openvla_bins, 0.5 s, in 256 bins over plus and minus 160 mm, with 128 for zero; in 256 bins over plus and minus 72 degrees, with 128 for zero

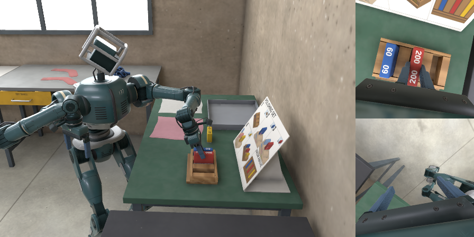R -415 133 1314, 0 91 41, -82 -24 52, 110. L 112 161 1423, 39 84 38, -5 43 -90, 25. Base. Camera 830, -1 -91 -42

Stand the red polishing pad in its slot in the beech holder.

128 128 128 128 128 128 255 128 145 136 128 129 128 27 128 128 128
